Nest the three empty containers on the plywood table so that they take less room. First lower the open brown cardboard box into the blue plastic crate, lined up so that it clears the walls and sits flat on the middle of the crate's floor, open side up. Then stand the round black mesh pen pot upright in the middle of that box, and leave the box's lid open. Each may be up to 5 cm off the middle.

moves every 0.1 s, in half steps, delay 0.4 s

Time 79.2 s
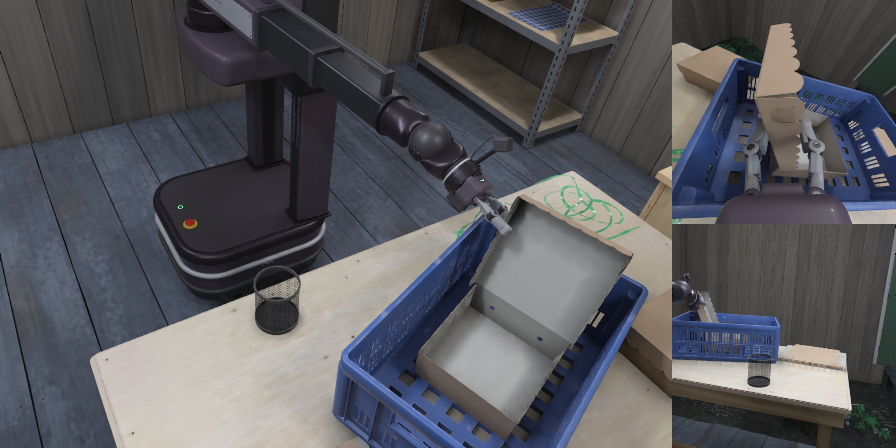C542 R582650413564532430439466429032e537635469

hold
R500500500500500500524
hold
hold
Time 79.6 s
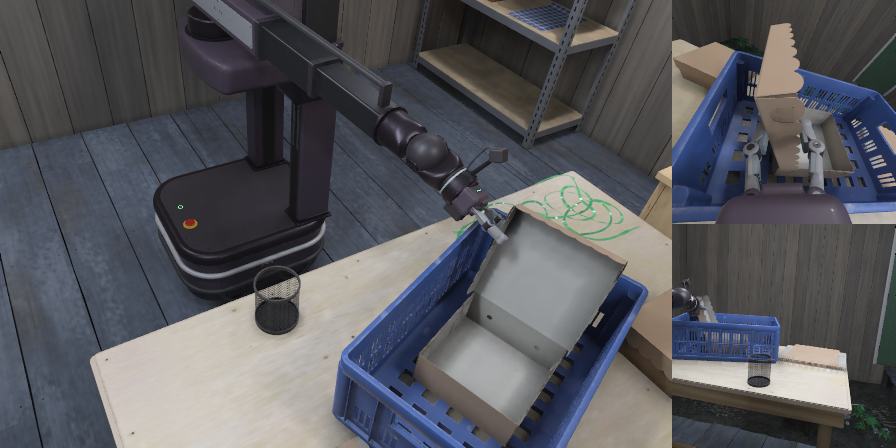C542 R582652413564530430439466429032e537637469

hold
hold
hold
hold
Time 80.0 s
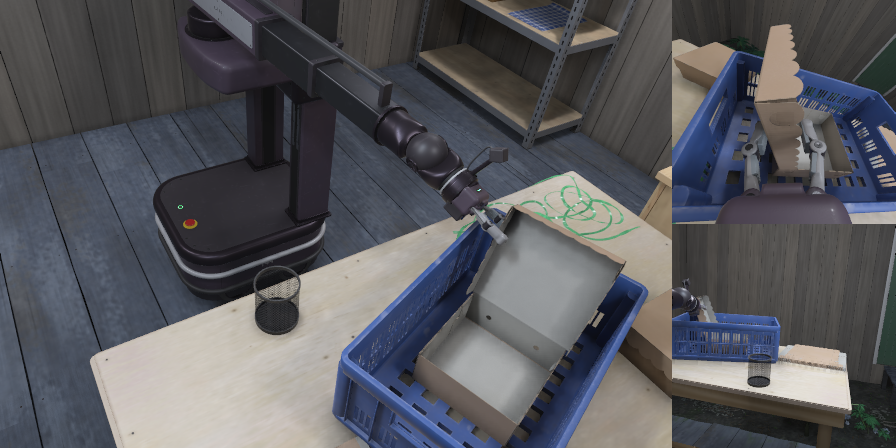C542 R582652413564530430439466429043e537637469

R486500511
R468500527
R457498536
R457498536
R471500525
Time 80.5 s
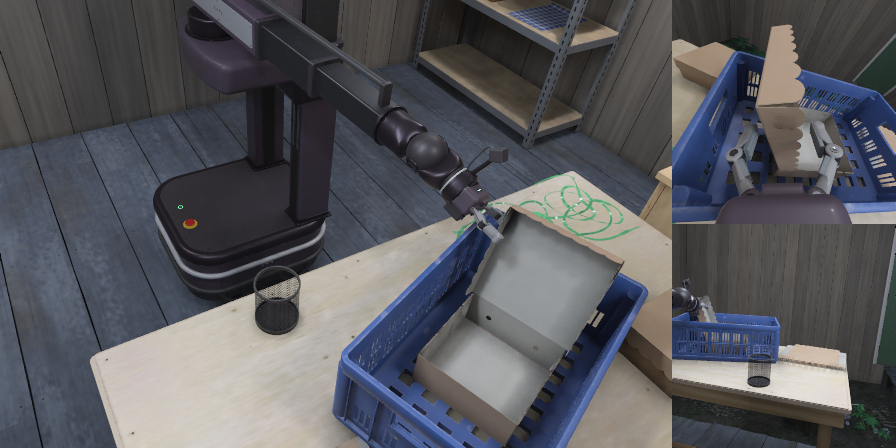C542 R582652413564530430439466429056e536637470

R489500511
hold
hold
R484500495500502500477
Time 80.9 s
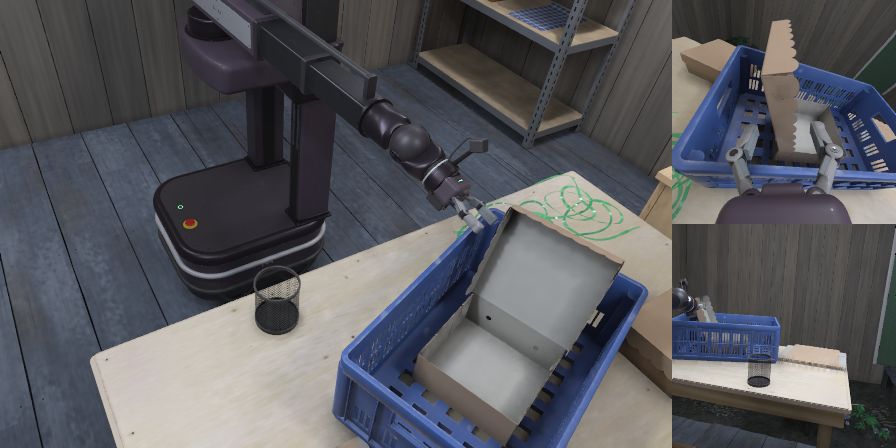C542 R573652421564530430438466429056e528637477

R461500489502504499500
R441502485502508499500
R424504480503510500500
R410506476504510499500
